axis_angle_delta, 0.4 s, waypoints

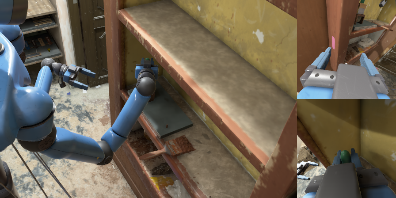R 626 97 1374, 48 86 -18, 87 -49 0, 29. L 416 326 1163, 72 -65 -24, -67 -75 0, 94. Base. Camera 54 -920 2235, 37 63 -68, 88 -47 4

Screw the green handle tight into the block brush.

right position: 0.9 -0.9 0.1; rotation: 0.00 -0.02 -1.00 31.9; gripper: 0.0
left position: 0.0 0.0 0.0
base: 0.0 0.0 0.0
